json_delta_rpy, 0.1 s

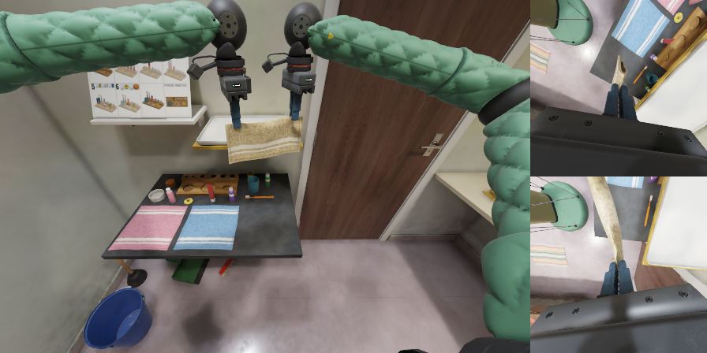R 679 -185 523, 0 0 -100, 98 19 0, 4. L 645 -7 523, 1 -1 -100, 98 19 1, 4. Base. Head -9 37. Camera 149 -15 709, 78 -12 -61, -15 -99 0

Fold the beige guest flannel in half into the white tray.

{"right": {"position": {"x": 13.6, "y": 2.2, "z": 6.0}, "rotation": {"roll": -0.2, "pitch": -0.3, "yaw": 3.7}, "grip": 0.00}, "left": {"position": {"x": 2.0, "y": -1.1, "z": 5.5}, "rotation": {"roll": -0.1, "pitch": -0.2, "yaw": 3.3}, "grip": 0.00}}
